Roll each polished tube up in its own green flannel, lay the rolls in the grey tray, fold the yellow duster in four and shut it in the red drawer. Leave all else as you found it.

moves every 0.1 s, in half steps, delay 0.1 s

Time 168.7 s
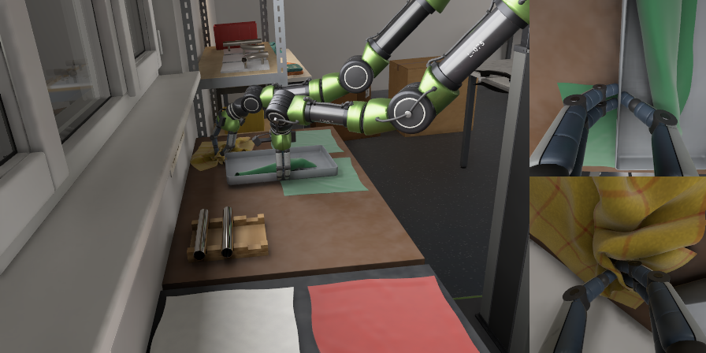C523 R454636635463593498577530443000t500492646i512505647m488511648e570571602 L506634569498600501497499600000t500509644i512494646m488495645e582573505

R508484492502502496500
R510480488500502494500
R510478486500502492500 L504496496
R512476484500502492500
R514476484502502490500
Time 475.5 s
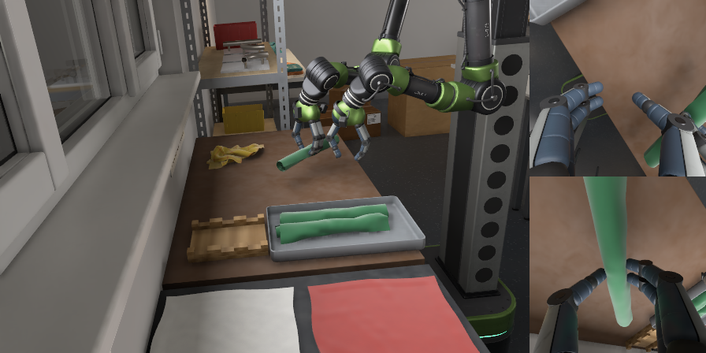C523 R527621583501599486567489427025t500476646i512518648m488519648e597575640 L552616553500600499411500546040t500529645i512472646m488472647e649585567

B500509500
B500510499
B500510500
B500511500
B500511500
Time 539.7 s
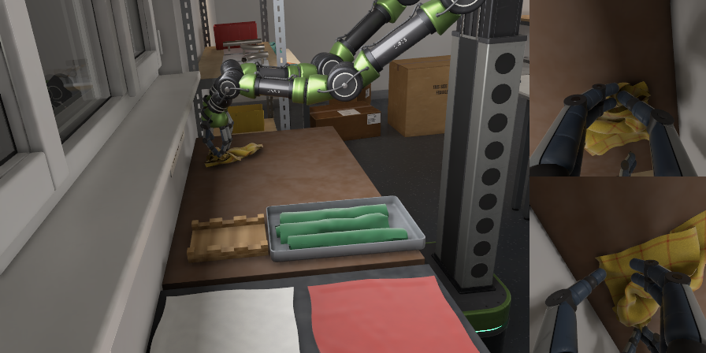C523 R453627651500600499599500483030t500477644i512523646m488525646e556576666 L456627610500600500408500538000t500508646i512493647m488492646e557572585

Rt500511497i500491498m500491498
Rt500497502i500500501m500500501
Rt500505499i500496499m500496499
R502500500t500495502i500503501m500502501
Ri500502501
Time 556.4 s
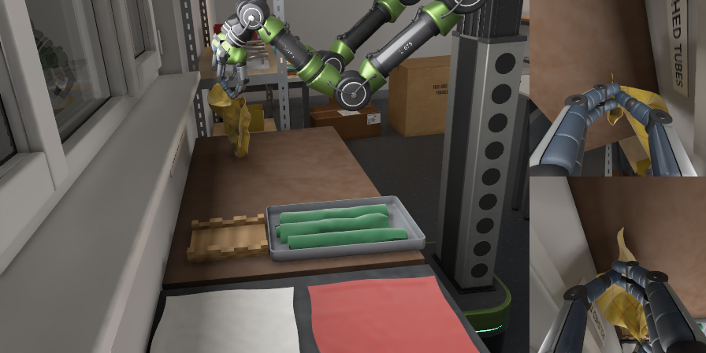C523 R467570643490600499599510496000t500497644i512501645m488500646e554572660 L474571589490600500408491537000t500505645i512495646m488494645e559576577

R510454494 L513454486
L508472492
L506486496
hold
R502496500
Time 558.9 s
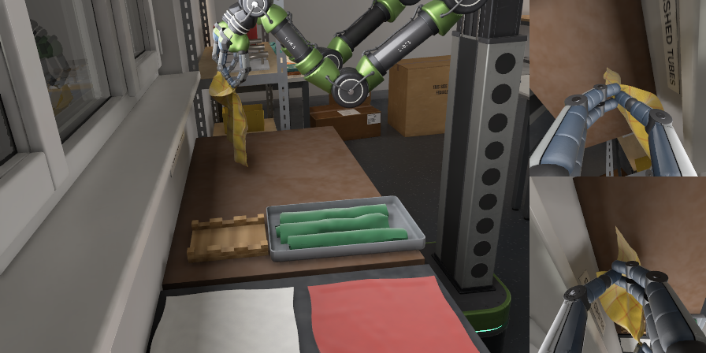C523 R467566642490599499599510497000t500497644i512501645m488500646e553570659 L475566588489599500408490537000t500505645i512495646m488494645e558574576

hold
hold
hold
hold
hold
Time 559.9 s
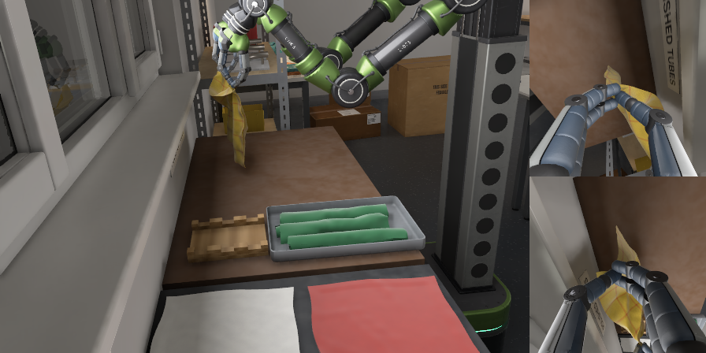C523 R467566642490599499599510497000t500497644i512501645m488500646e553570659 L475566588489599500408490537000t500505645i512495646m488494645e558574576

hold
hold
hold
hold
hold
B499500503
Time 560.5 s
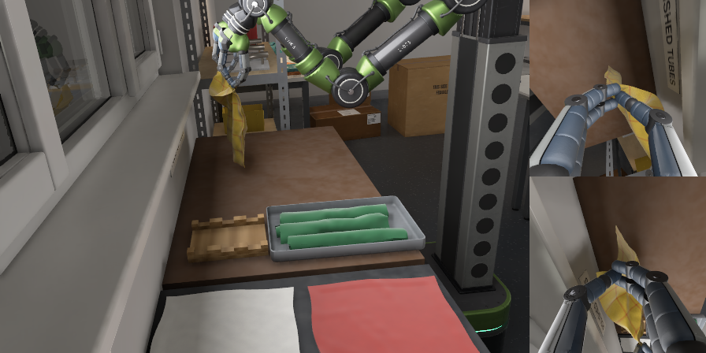C523 R467566642490599499599510497000t500497644i512501645m488500646e553570659 L475566588489599500408490537000t500505645i512495646m488494645e558574576

B495500514
L504498500 B490500530
B484499547
B480499559
B478499566
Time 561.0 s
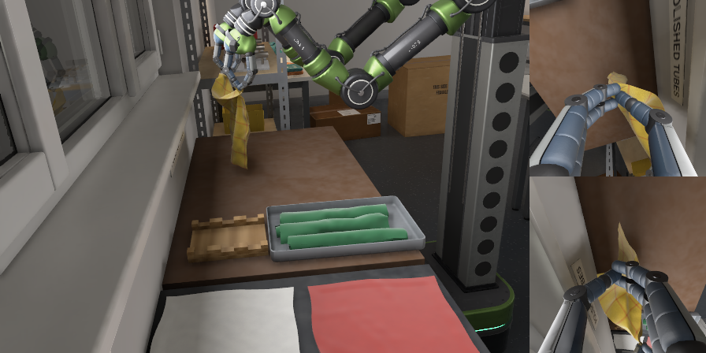C523 R471566624490599498599510507000t500497644i512501645m488500646e556570648 L484566571490599498404490527000t500505645i512495646m488494645e571574566

B478499567
B480499561
B484499550
B490499534
B495500516
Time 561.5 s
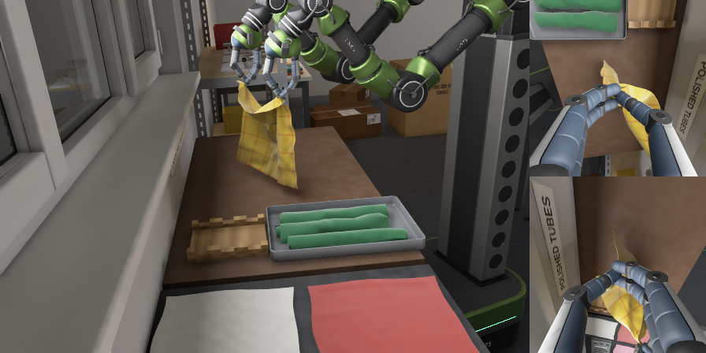C523 R487566587490599496595510528000t500497644i512501645m488500646e562570630 L511566538490599497401490506000t500505645i512495646m488494645e593574553

hold
hold
hold
hold
hold
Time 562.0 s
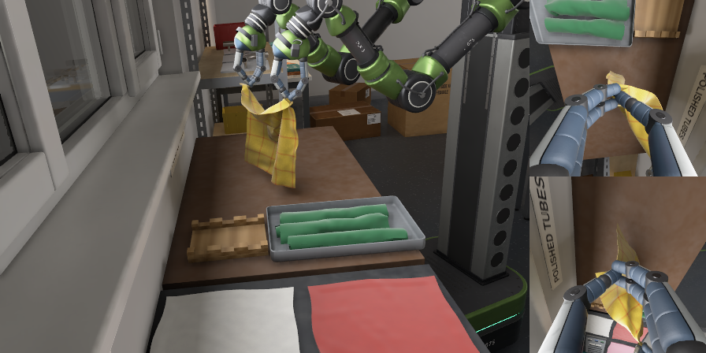C523 R487566585491599496595510529000t500497644i512501645m488500646e563570630 L512566536490599496401490505000t500505645i512495646m488494645e594574552

hold
hold
hold
hold
R499498504
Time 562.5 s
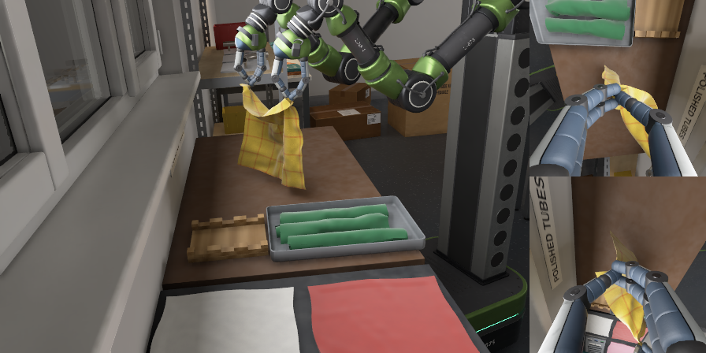C523 R487566585491599496595510529000t500497644i512501645m488500646e563570630 L512566536490599496401490505000t500505645i512495646m488494645e594574552

R496498505 L504498501500502500500
R489498511501502498500 L504498501501502498500
R484498513503502497500 L504498501501504496500
R478498519504502495500 L506498502504506495500
R473498520504502495500 L506498502504506495500
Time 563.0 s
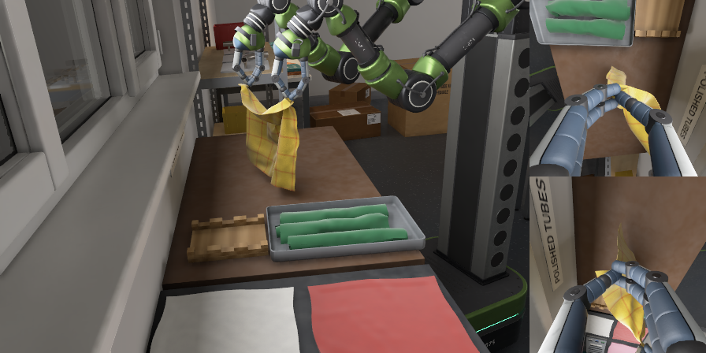C523 R485566587492600497595509529000t500497644i512501645m488500646e561568630 L512566536491600497401491506000t500505645i512495646m488494645e594573552

R472498522503502497500 L507498503504506495500
R476496519503502497500 L506496502504506495500
R481496516
R487498512 L504496501
L504498501501502498500
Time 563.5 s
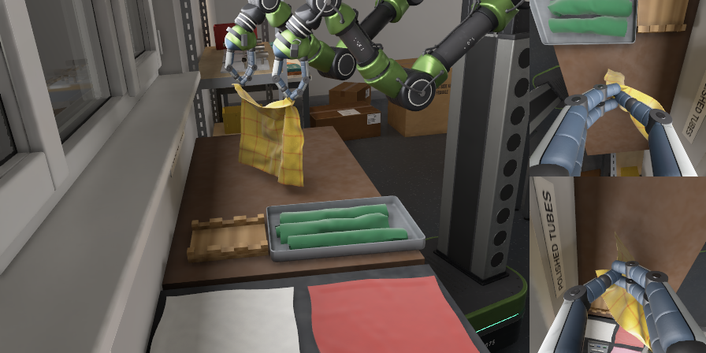C523 R480566590494600499596506528000t500497644i512501645m488500646e558565631 L513566537494600500401494510000t500505645i512495646m488494645e593572551

R499498504
hold
hold
hold
hold
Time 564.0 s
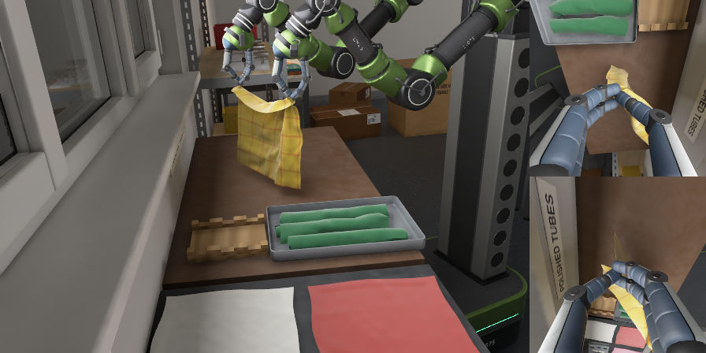C523 R479566591494600499596506528000t500497644i512501645m488500646e557565631 L513566537495600500401495511000t500505645i512495646m488494645e593572551

L500500500
hold
R503498499
hold
hold
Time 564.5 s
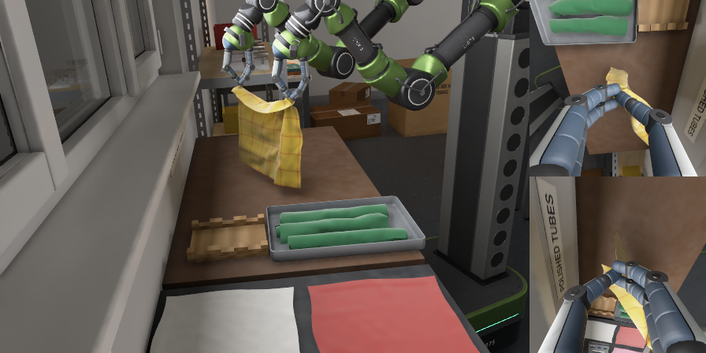C523 R479566591494600499596506528000t500497644i512501645m488500646e557565631 L513566537495600500401495511000t500505645i512495646m488494645e593572551

R502498501
hold
hold
hold
hold
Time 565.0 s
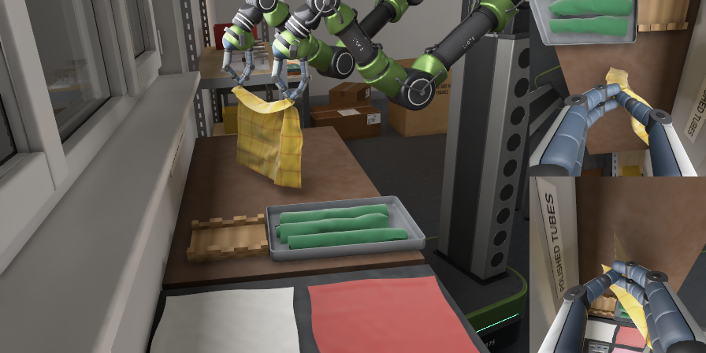C523 R479566590494600499596506528000t500497644i512501645m488500646e557565631 L513566537495600500401495511000t500505645i512495646m488494645e593572551

hold
hold
hold
hold
hold
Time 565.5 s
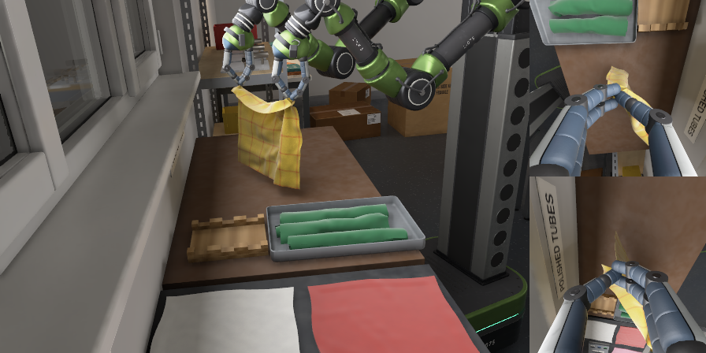C523 R479566590494600499596506528000t500497644i512501645m488500646e557565631 L513566537495600500401495511000t500505645i512495646m488494645e593572551

hold
hold
hold
hold
hold
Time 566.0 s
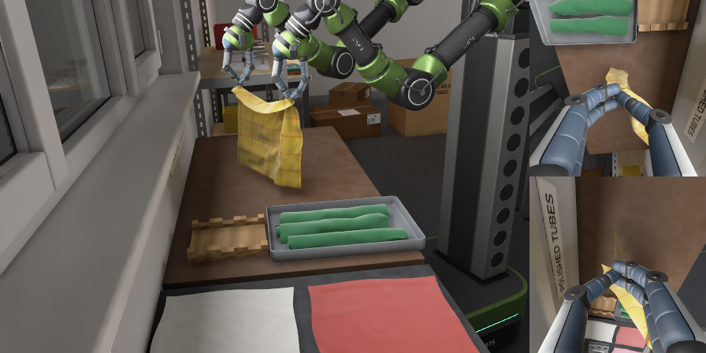C523 R479566590494600499596506528000t500497644i512501645m488500646e557565631 L513566537495600500401495511000t500505645i512495646m488494645e593572551

hold
hold
hold
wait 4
R505502504501500498500 L505502504
R510506508 L510506506
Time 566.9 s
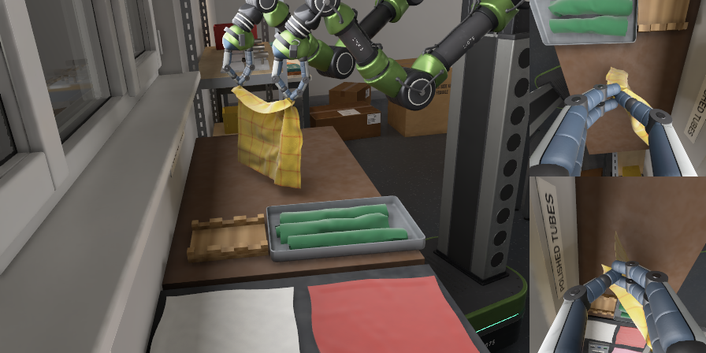C523 R479566590494600499596506528000t500497644i512501645m488500646e557565631 L513566537495600500401495511000t500505645i512495646m488494645e593572551

R516514515 L520512510
R524520520501502498500 L528518515
R530528527 L538528519499502497500
R537536531501500496500 L545534524
R543540534 L548540525500504496500
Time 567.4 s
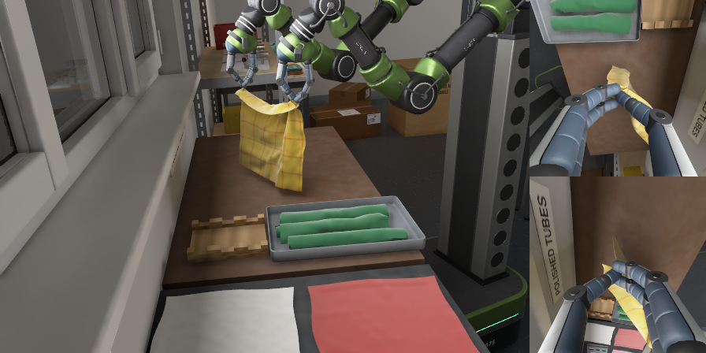C523 R483570594495600500596504527000t500497644i512501645m488500646e560570634 L517570539495600500401495511000t500505645i512495646m488494645e597577553

R548544536501500496500 L551542528
R552546537 L554546532
R555546536 L557546535501502498500
R557548537 L559548536501502498500
R558548537 L559548536501504498500
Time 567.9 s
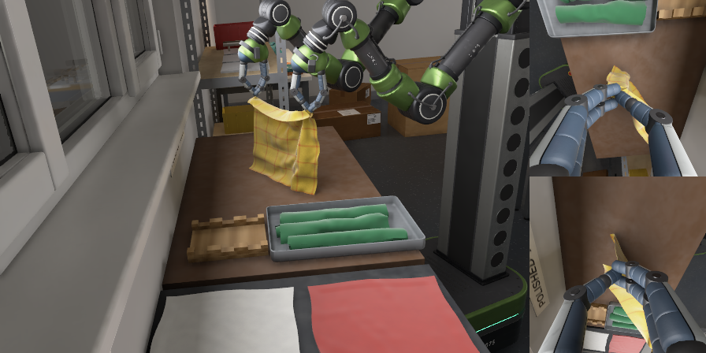C523 R492578600497600500596503527000t500497644i512501645m488500646e568581639 L527578544497600500401497513000t500505645i512495646m488494645e606586556

R558550537501502498500 L559548536
R559550536 L558548537
R557550535 L558548537499502497500
R557548535501500498500 L557550535499504497500
R558548537 L557550535
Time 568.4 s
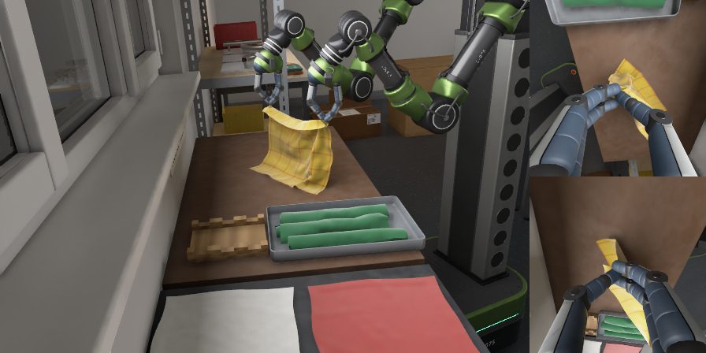C523 R503588607498600500596502526000t500497644i512501645m488500646e578591645 L538588551498600500401498515000t500505645i512495646m488494645e617595561

R558548537501500498500 L559550536501504498500
R558550537 L559548536
R559548536 L559548536501502498500
R557548535499500497500 L559548536501504498500
R557548535 L559550536
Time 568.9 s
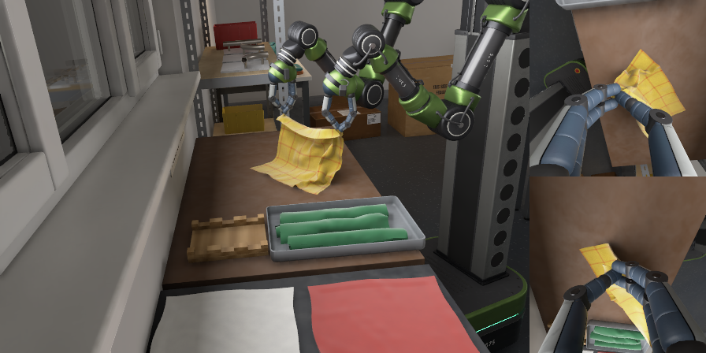C523 R514598614498600501596502526000t500497644i512501645m488500646e590599652 L549598558499600500401499517000t500505645i512495646m488494645e631602565

R557550535 L559550536
R559550536501502498500 L557550535501502498500
R559550536 L559548536501504498500
R557548535 L557548535
R554544533501500498500 L554544533
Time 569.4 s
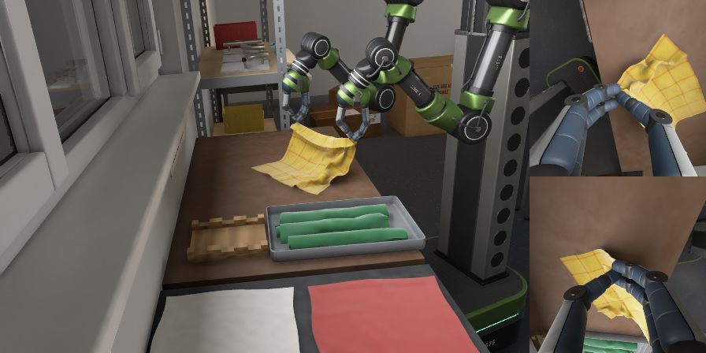C523 R525608621499600500597500526000t500497644i512501645m488500646e603605660 L560608565500600500402500519000t500505645i512495646m488494645e646606568

R549540529 L549540529500502500500
R538530523 L538530523
R528522517 L528522517
R515512510
R509506505
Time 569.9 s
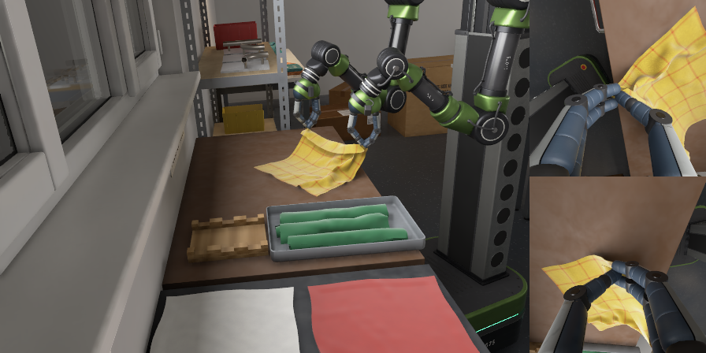C523 R533614626500600500597500526000t500497644i512501645m488500646e612607665 L568614570500600500402500520000t500505645i512495646m488494645e656608570

L504502501
hold
hold
hold
R496496499 L499496497
R491494496 L494494493
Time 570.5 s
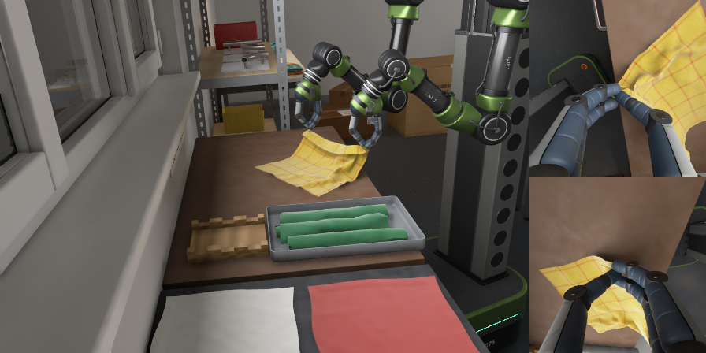C523 R533615626500600500597500526000t500497644i512501645m488500646e612607666 L568615570500600500402500520000t500505645i512495646m488494645e657608570

R481490495 L485490488
R471488491 L479486483498498499500
R460482487 L471482476
R453478484500498500500 L466480472
R449480482 L463482469500496500500
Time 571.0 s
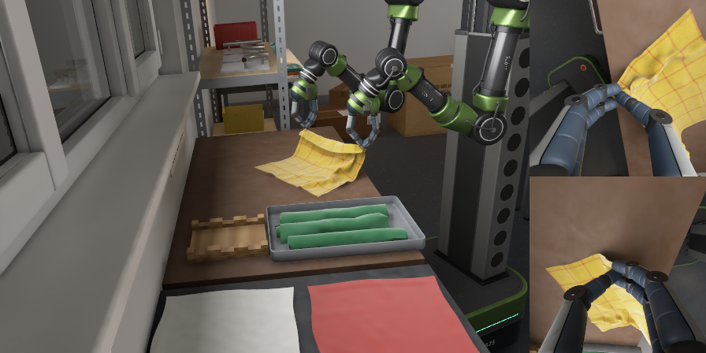C523 R528613624500600501597499526000t500497644i512501645m488500646e606606662 L564613567500600500402500519000t500505645i512495646m488494645e651607569

R447484482 L459486467
R447494477499498502500 L457494466500496500500
R445502475 L453500467500496500500
R447510471499498502500 L451510466499496502500
R447516471t500522485 L448516467499496502500
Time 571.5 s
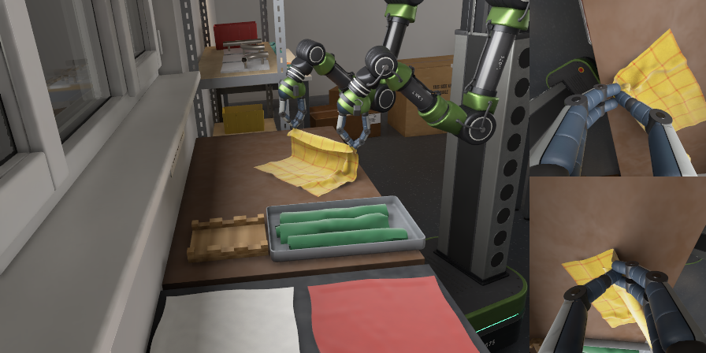C523 R517612620500600500596500527000t500501642i512500644m488498645e597603658 L556611561501600500401501517000t500505645i512495646m488494645e642606567

R448520469499498502500 L448522467499496502500
R449524470i500483490 L450524468500496500500
R451528471499496502500t500508496i500494497m500495497 L452528469500496500500
R455532472 L455532472499494502500
R459536473 L461538474499494502500
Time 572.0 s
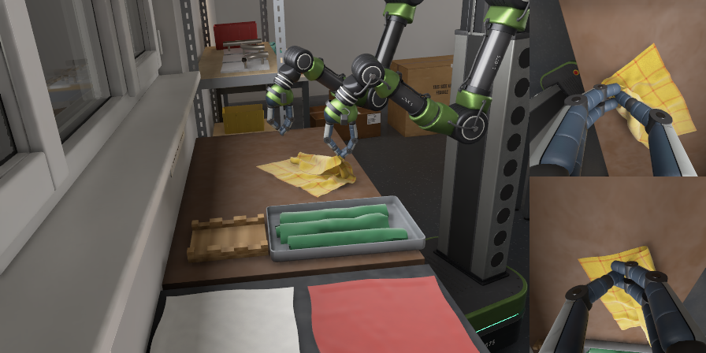C523 R507616614500600501596500529000t500500643i512501645m488499645e591600655 L546616554501600500401501515000t500505645i512495646m488494645e636604565

R462540477498498499500t500507497i500494497m500495497 L463540475499494502500
R466542478t500503498i500497498m500498498 L466544476500494500500
R467544479500498500500t500500499i500499500m500501500 L467544479500494500500
R471542480499498502500t500497501i500502501m500503501 L469542480499494502500
R472538483499498502500t500496501i500502501m500503501 L472540483499494502500
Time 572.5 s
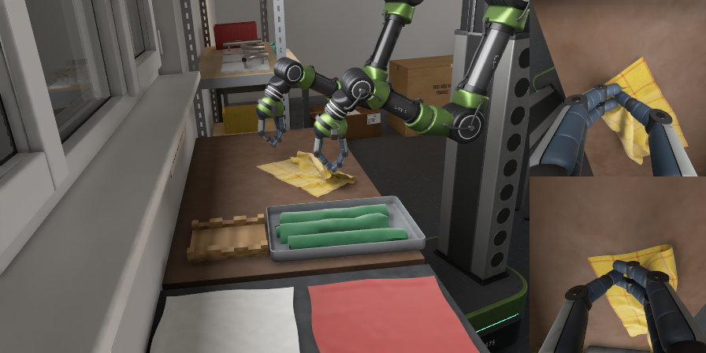C523 R500624610501600500595499530000t500499643i512502645m488501645e587598653 L538624550501600500401501511000t500505645i512495646m488494645e633603563

R478536485499498502500 L478536485499494502500
R481534488 L482534486
R487530491500498500500m500503501 L485530490500496500500
R488524491t500497501 L487524491499496502500
R491518495499498502500i500502501m500504501 L490518494
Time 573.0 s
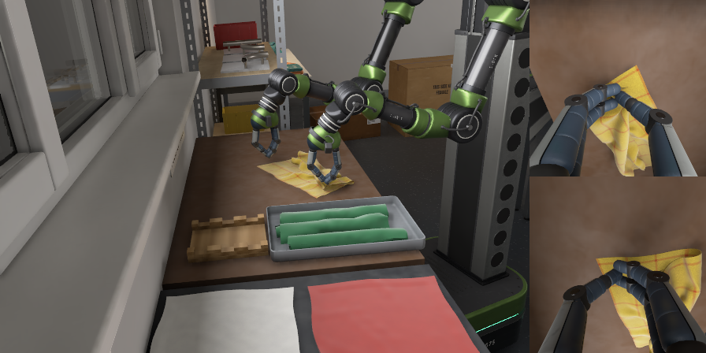C523 R495631607501600500595499531000t500498643i512503646m488501645e585597652 L534631547500600500400500507000t500505645i512495646m488494645e632602563

R493512495499498502500t500496501 L493512495
L496508499500498500500
Ri500503500m500504501 L500502500
Rt500496501
Ri500503501m500505502
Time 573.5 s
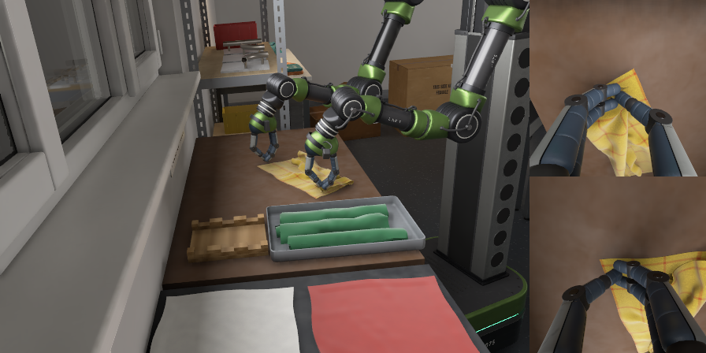C523 R494634606500600500595500532000t500497642i512503645m488501645e585597652 L532634546500600500400500506000t500505645i512495646m488494645e631602563

Rt500495501
hold
Rt500495501i500503501m500506502
R506494502t500491502i500507501m500509502
R508490501t500483502i500516501m500517501
R515480499500502500500t500479502i500521501m500521501
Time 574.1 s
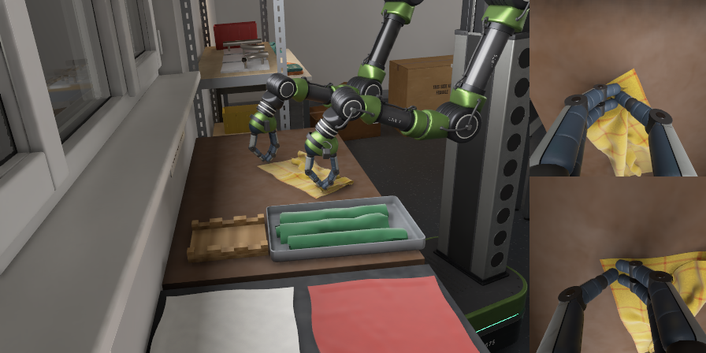C523 R494633606500600500595500532002t500490643i512508647m488509647e585597652 L532634546500600500400500506000t500505645i512495646m488494645e631602563

R520472499500504500500i500517500m500517500
R529464498m500510499
R537460497500506500500t500497500i500504499m500503499
R545462496i500501500
R549466495500506500500t500501500
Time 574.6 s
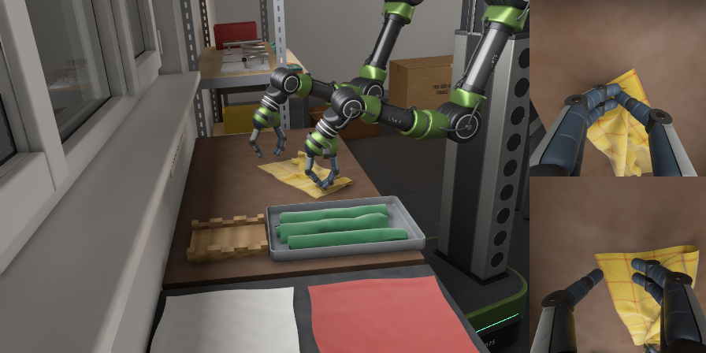C523 R499628606500600500595500530040t500471645i512527647m488528647e588598652 L532634546500600500400500506000t500505645i512495646m488494645e631602563

R553472495i500499500
R556474494500504500500m500499500
R553480495501504498500
R550482493501504498500t500501501
R538486495
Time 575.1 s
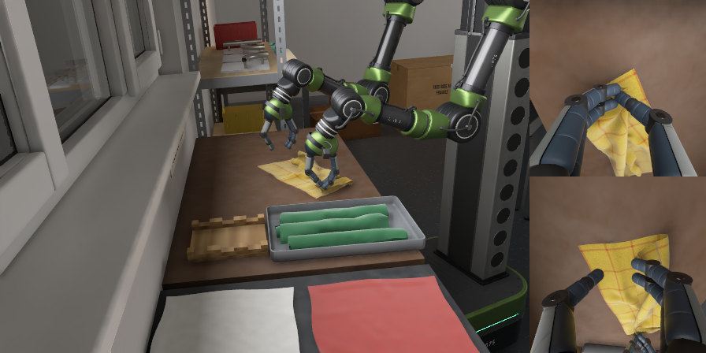C523 R508623604500600500596500527038t500472645i512527647m488527647e593600652 L532634546500600500400500506000t500505645i512495646m488494645e631602563

R529490496
Rt500501500
hold
hold
hold
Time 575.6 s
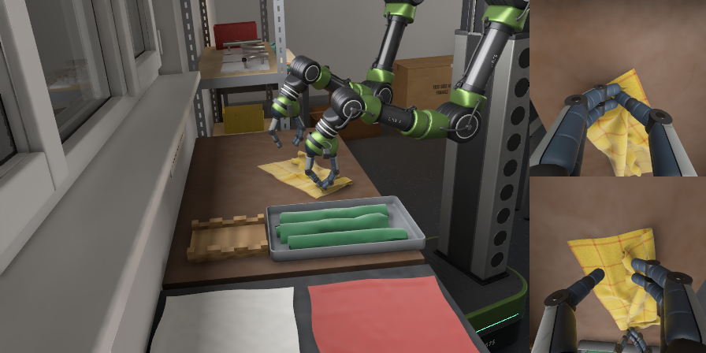C523 R513621604500600500597500526037t500473646i512527647m488527647e595601653 L532634546500600500400500506000t500505645i512495646m488494645e631602563

R504502501t500501500m500499500
R506508502500498500500t500506499i500496499m500495499
R509520504500494500500t500502500i500497500m500497500
R514530503499490502500t500506498i500495499m500495499
R518540505499488502500t500499500i500499500m500499500
R519544505499488502500
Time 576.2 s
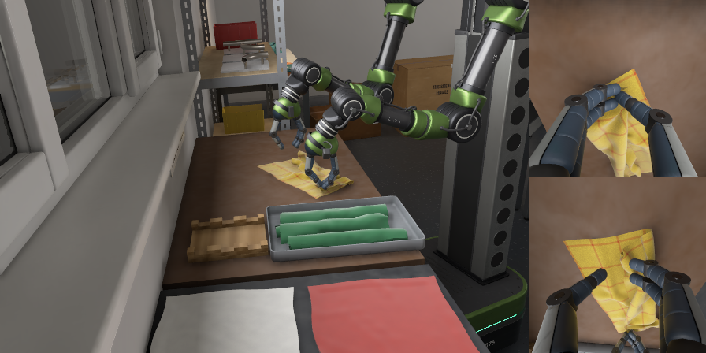C523 R514625604500600500596500529028t500478645i512523646m488523646e598602654 L532634546500600500400500506000t500505645i512495646m488494645e631602563

R518544505500488500500m500501500
R514542503500490500500
R509536504
R507532503498496499500
R504526501498496499500
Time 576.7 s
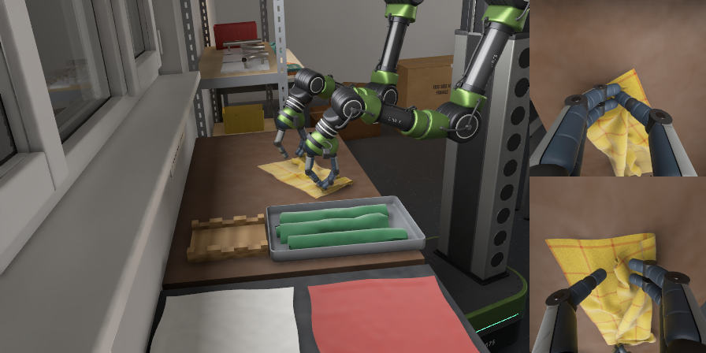C523 R517633605500600500593500536030t500476645i512523646m488523646e602604657 L532634546500600500400500506000t500505645i512495646m488494645e631602563

R504522501
R502516501
R502512501
hold
hold
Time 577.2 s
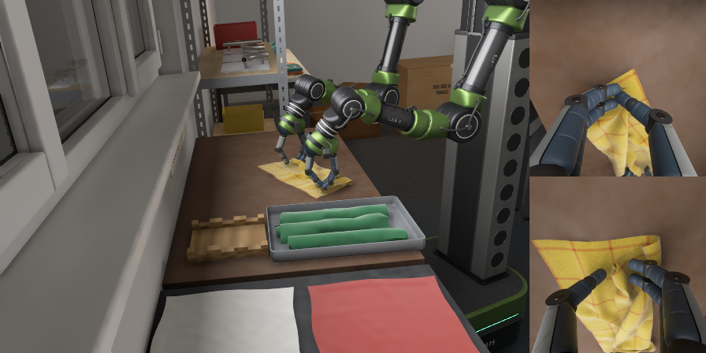C523 R517637605500600500593500537031t500476645i512523646m488523646e602604658 L532634546500600500400500506000t500505645i512495646m488494645e631602563

hold
hold
Rt500505500i500496500m500495500
hold
Ri500496500
Rt500505500i500496500m500495500
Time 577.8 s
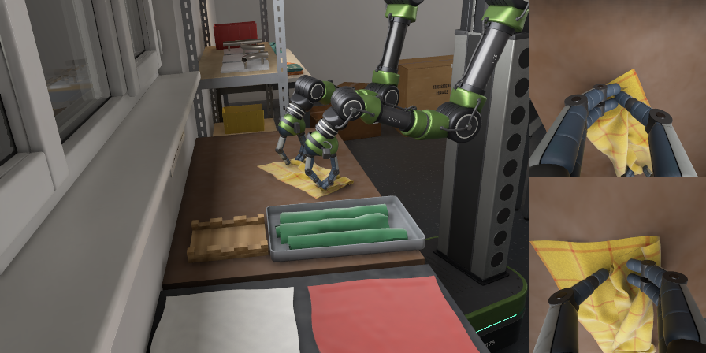C523 R517637605500600500593500537022t500480645i512520646m488519646e602604658 L532634546500600500400500506000t500505645i512495646m488494645e631602563

Rt500505500i500496500m500495500
Ri500496500m500495500
Rt500505500i500496500m500495500
Rt500505500i500496500m500495500
Rt500505500i500496500m500495500
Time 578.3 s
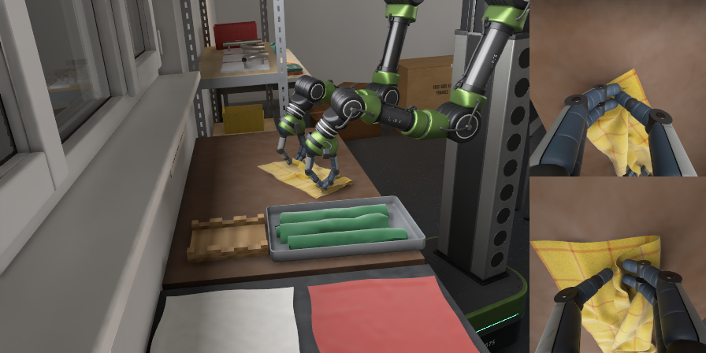C523 R517637605500600500593500537010t500487645i512514646m488513647e602604658 L532634546500600500400500506000t500505645i512495646m488494645e631602563

Rt500505500i500496500m500495500
Rt500505500i500495500m500495500
Rt500505500i500495500m500495500
Rt500505500i500495500m500494500
Rt500506500i500495500m500494500
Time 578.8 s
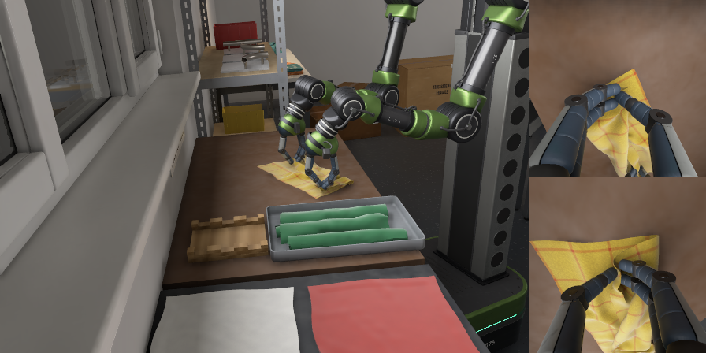C523 R517637605500600500593500537000t500491647i512509647m488508648e602604658 L532634546500600500400500506000t500505645i512495646m488494645e631602563

Rt500502499i500494500m500493499
Ri500493499m500497498
Ri500492499
Rt500511496i500494497m500492497
Rt500522489i500486492m500483492
Rt500531481i500478487m500475487
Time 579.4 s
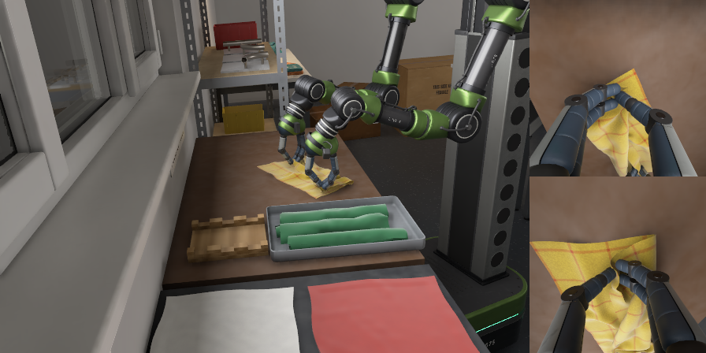C523 R517637605500600500593500537000t500492646i512506647m488506648e602604658 L532634546500600500400500506000t500505645i512495646m488494645e631602563

Rt500533479i500476486m500473485
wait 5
R501498503
R501494503 L502496501
R499486504 L502492501
R496480505502502501500 L501488503
R493472508 L501484503
R492468510501504503500 L500482504500502500500
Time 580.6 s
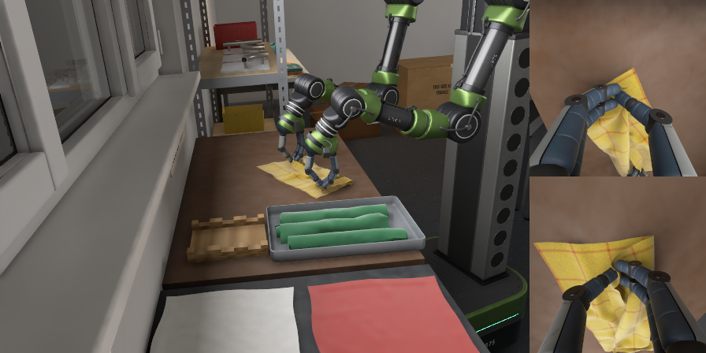C523 R516635605500600500593500536000t500493646i512505646m488506647e602604657 L532632546500600500400500506000t500505645i512495646m488494645e631602563

R489464511 L502480505
R486464509499504502500 L502478505
R477464508500504500500 L504474506500502500500
R472466506 L506472507
R464468505500504500500 L508470507500502500500
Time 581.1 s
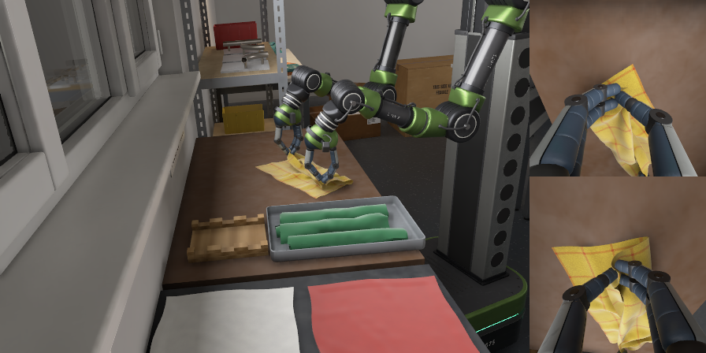C523 R513628607500600500594500534000t500493646i512505646m488506647e598603656 L533628547500600500400500507000t500505645i512495646m488494645e630601563

R458468503500504500500 L509468510
R456470502 L509468510500502500500
R457470501500504500500 L507470509
R460482499 L502480505500500500500
R462492498 L497494501
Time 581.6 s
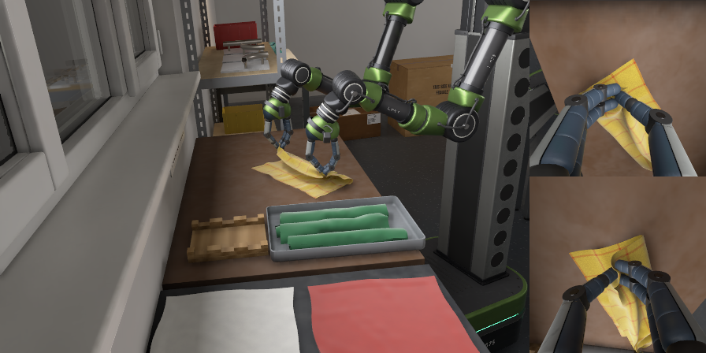C523 R504623607500600500595500532000t500493646i512505646m488506647e591600653 L534623549500600500400500508000t500505645i512495646m488494645e629601563

R465510495 L491510496500496500500
R471524493 L486524492500494500500
R473534492499498502500 L485532490500494500500
R478538491 L485536488500494500500
R481536493 L485536488500494500500
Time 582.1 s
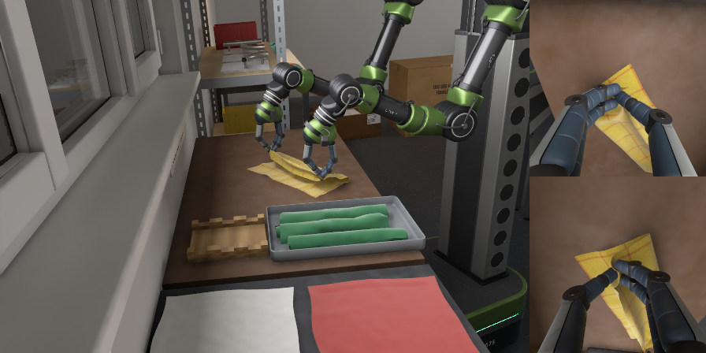C523 R498627606500600500595500532000t500493646i512505646m488506647e587598652 L531627547500600500400500505000t500505645i512495646m488494645e628601563

R486534492 L488534491499494502500
R490528494 L490530492
R493524495 L493524495
R494518498 L495518496500498500500
R496512499 L497512497
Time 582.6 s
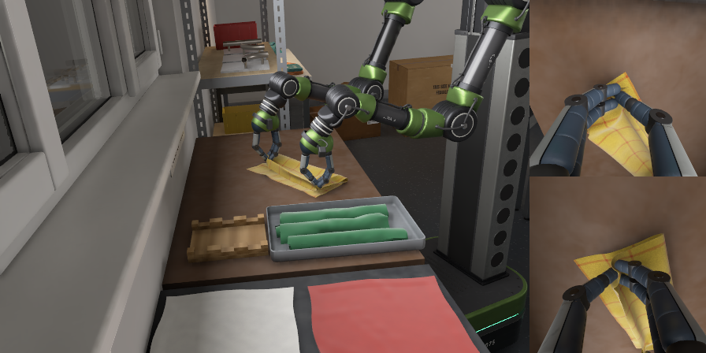C523 R496633605500600500595500532000t500493646i512505646m488506647e586597651 L529633546500600500400500502000t500505645i512495646m488494645e628601562

hold
hold
L502500501
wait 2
R500498500t500526483i500482489m500478487
R498498499t500508493i500498496m500495495
R495498496t500485499i500517500m500516499
